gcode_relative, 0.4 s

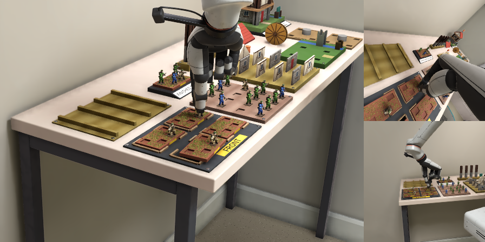R 624 113 44, 0 0 -100, 24 -97 0, 0, tips 20 53 178, 25 67 176, 9 63 96, -14 58 86, -30 57 78. Camera 427 1264 501, 18 -90 -40, -98 -22 5

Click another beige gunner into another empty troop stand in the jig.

G91 G1 X2.3 Y1.1 Z10.8
